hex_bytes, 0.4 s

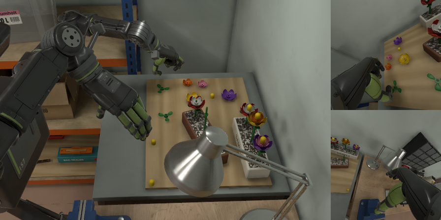R -94 603 576, 0 100 0, 93 0 -37, 96, tips 15 -12 123, 21 106 124, 4 106 125, -13 107 122, -28 104 102. L 9 884 1098, -3 100 3, -92 -2 -38, 30, tips 16 -15 110, 16 -77 110, 6 -44 74, -10 -40 66, -21 -39 59. Base. Camera 998, 0 70 71, 100 0 0

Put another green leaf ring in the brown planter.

8007FA7FE8008008000008008008008008008008008008008008008008008008005E1839A9D8358645DFCFB81A7977D881586C7F17FE80182980080181980180781F800800800
